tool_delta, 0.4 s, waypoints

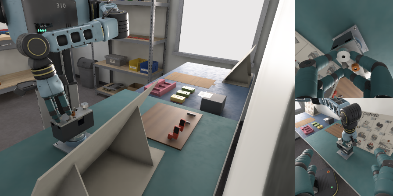R -513 108 508, 85 48 21, 21 6 -98, 112, tips 19 -66 131, 19 66 131, -19 66 131, -19 -66 131. L -257 320 541, 19 98 7, -43 2 90, 18, tips 18 16 130, 19 -18 131, -19 -5 126, -19 5 126. Base. Camera 460, 2 42 91, 100 -4 0

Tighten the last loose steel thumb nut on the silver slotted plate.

R500500500500500500500 L500498500504500518485t500474486i501541474m500524483r500475483 B500500500
